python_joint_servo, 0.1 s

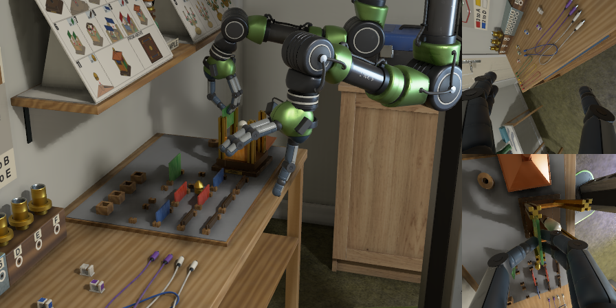R joints 1 2 101 -11 -76 -156, 493 -235 179, -19 9 -98, -89 41 21, 0, tips 0 -9 145, 12 8 147, -12 8 147. L joints 29 -7 121 1 -109 -5, 461 419 272, 65 29 -71, -65 -29 -71, 126, tips 0 75 145, 12 -74 147, -12 -74 147. Torso joints 749. Base. Camera 544 1641 790, -3 -93 -37, -100 3 0
right.servo_j([0.015, 0.028, 1.755, -0.191, -1.334, -2.724])
right.gripper.move(0.000)
right.move_thumb(0.000, -0.009, 0.145)
right.move_index(0.012, 0.008, 0.147)
right.move_middle(-0.012, 0.008, 0.147)
left.servo_j([0.503, -0.119, 2.114, 0.010, -1.909, -0.081])
left.gripper.move(0.126)
left.move_thumb(0.000, 0.075, 0.145)
left.move_index(0.012, -0.074, 0.147)
left.move_middle(-0.012, -0.074, 0.147)
torso.move(0.749)
base.move(0.000, 0.000, 0.000)

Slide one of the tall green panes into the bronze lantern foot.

right.servo_j([0.051, 0.111, 1.559, -0.122, -1.349, -2.753])
right.move_thumb(0.000, -0.002, 0.142)
right.move_index(0.012, 0.001, 0.144)
right.move_middle(-0.012, 0.001, 0.144)
